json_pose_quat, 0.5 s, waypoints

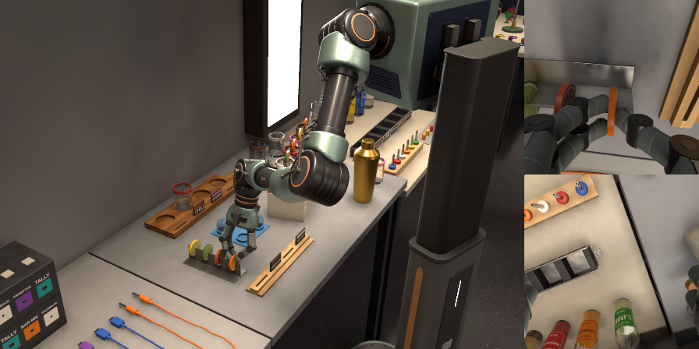R 517 -327 244, 0 0 -100, 0 100 0, 126, tips 0 -75 146, 12 74 147, -12 74 147. L 224 442 62, -3 27 -96, -93 -36 -7, 2, tips 0 10 145, 12 -9 146, -12 -9 147. Base. Camera -772 1127 970, 69 -54 -48, -61 -79 0
{"right": {"position": [0.517, -0.327, 0.244], "rotation": [0.001, 0.000, 1.000, 0.001], "gripper": 0.126, "thumb": [0.000, -0.075, 0.146], "index": [0.012, 0.074, 0.147], "middle": [-0.012, 0.074, 0.147]}, "left": {"position": [0.224, 0.442, 0.062], "rotation": [0.102, -0.821, 0.555, 0.090], "gripper": 0.002, "thumb": [0.000, 0.010, 0.145], "index": [0.012, -0.009, 0.146], "middle": [-0.012, -0.009, 0.147]}, "base": [0.000, 0.000, 0.000]}

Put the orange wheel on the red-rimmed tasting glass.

{"right": {"rotation": [0.000, 0.000, 1.000, 0.001]}, "left": {"position": [0.248, 0.436, 0.113], "gripper": 0.000, "thumb": [0.000, 0.003, 0.143], "index": [0.012, -0.004, 0.144], "middle": [-0.012, -0.004, 0.145]}}
